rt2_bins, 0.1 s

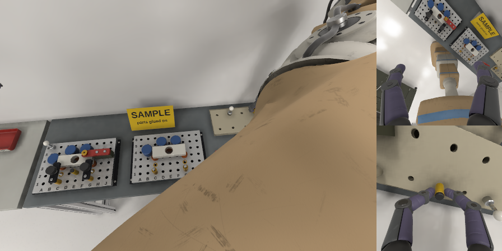R 133 -621 45, 14 -7 -99, 46 89 0, 15, tips 0 -15 146, 0 16 147. L 402 77 527, 0 0 -100, 0 -100 0, 126, tips 0 75 146, 0 -74 147. Base. Head -49 60. Camera 58 -54 722, 33 -37 -87, -75 -66 0

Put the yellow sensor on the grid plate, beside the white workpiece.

0 128 128 128 128 128 128 255 128 130 127 128 125 127 128 128 128 128 128 128 0 128 128 128 128 128 128 128 128 128 128 128
